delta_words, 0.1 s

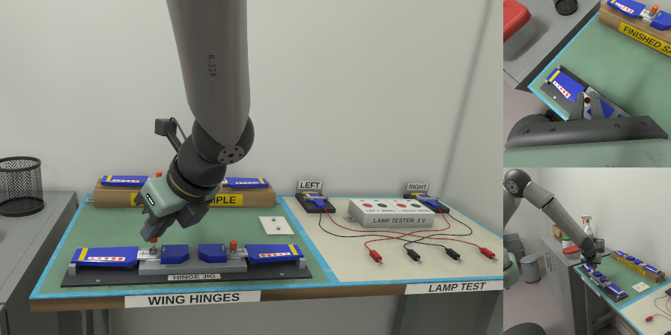R -128 292 550, -46 82 35, 61 1 79, 11. Base. Camera 356, 3 30 95, 100 -9 0

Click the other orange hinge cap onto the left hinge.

R down 8 close 11
